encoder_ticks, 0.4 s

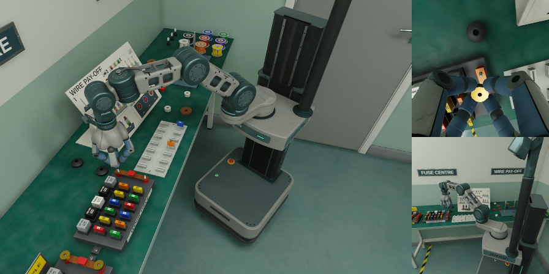R joints 9 9 44 58 0 79 -162, 694 -183 118, 0 0 -100, -81 59 0, 19, tips 0 -20 156, 19 0 157, 0 19 157, -20 0 157. Torso joints 522. Base. Camera 1018 438 869, -57 -43 -70, -64 77 5
2155,2150,2544,2703,2046,2944,204,19,0,-20,156,19,0,157,0,19,157,-20,0,157,522,0,0,2048

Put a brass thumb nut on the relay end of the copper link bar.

2154,2156,2551,2745,2046,2894,199,5,0,-6,150,-4,0,144,0,-5,143,4,0,144,522,0,0,2048
